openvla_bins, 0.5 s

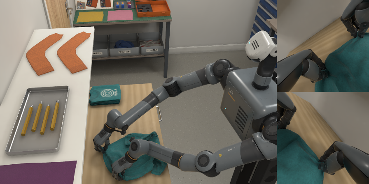R -199 332 1573, 1 77 64, -83 36 -42, 0, tips 16 37 124, 24 51 125, 6 52 125, -13 47 121. L -97 430 1451, 2 77 64, 93 -24 27, 1, tips 16 -36 125, 24 -53 126, 6 -53 125, -13 -48 121. Base. Camera 1273, -2 -77 -64

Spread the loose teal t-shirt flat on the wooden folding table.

145 85 109 117 127 149 0 128 128 128 128 128 128 128 128 128 128 128 128 134 93 99 123 129 153 0 128 128 128 128 128 128 128 128 128 128 128 128 128 128 128
